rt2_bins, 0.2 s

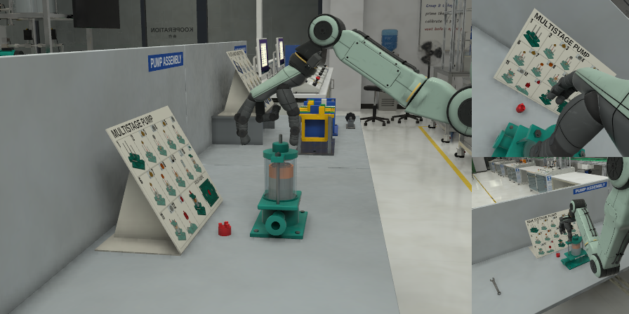R 600 -98 224, -1 0 -100, 99 -10 -1, 92, tips 20 2 149, 31 112 150, 8 114 149, -13 49 80. Base. Camera 437 1217 448, 18 -96 -20, -98 -18 -1

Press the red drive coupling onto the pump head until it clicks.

0 144 130 123 128 128 100 90 128 133 128 128 122 128 128 123 128 128 128 128 128 128 128
